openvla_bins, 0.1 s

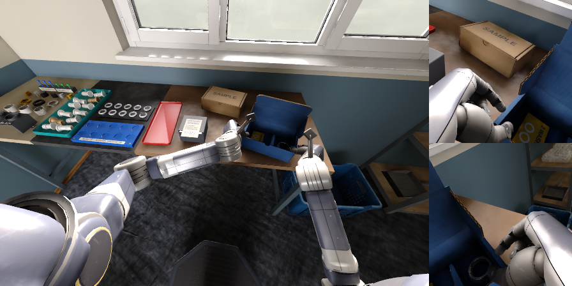R 323 18 606, -17 -16 97, 97 -17 14, 7, tips 15 31 124, 15 63 125, 7 43 74, -10 40 65, -22 39 59. L 129 -50 664, 66 11 74, 51 66 -55, 7, tips 15 -31 124, 15 -63 126, 6 -43 73, -10 -41 65, -21 -40 59. Base. Head 10 50. Camera 578, 0 -64 -77

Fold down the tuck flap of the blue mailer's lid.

129 133 124 128 122 120 19 128 128 128 128 128 128 128 128 128 128 128 128 128 128 128 123 131 125 128 128 128 19 128 128 128 128 128 128 128 128 128 128 128 128 128 128 128 128 128 128 128 128
